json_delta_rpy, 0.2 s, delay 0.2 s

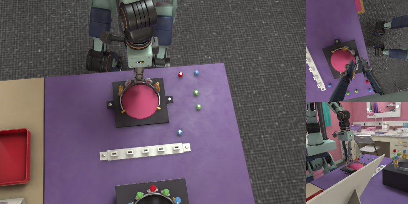R 422 74 75, 0 0 -100, -98 -22 0, 24. Camera 866 126 947, -38 0 -93, -11 99 4

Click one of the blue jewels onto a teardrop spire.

{"arm": {"position": {"x": -0.3, "y": 1.4, "z": 7.3}, "rotation": {"roll": 0.0, "pitch": 0.0, "yaw": -0.5}}}
